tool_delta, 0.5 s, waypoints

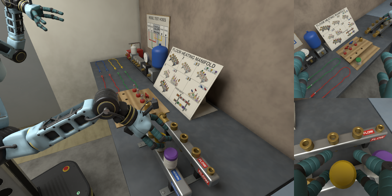R 40 378 355, 71 69 10, 14 1 -99, 30, tips 19 -23 131, 19 23 131, -19 25 131, -19 -26 132. L -501 65 889, 89 44 -16, -28 24 -93, 112, tips 19 66 131, 19 -66 131, -19 -66 131, -19 66 131. Base. Camera 514, -2 54 84, 100 4 0

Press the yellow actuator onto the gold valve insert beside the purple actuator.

R501501499500500500524t500488500i500512500m500488494r500512494 L500500500500500500500 B500500500
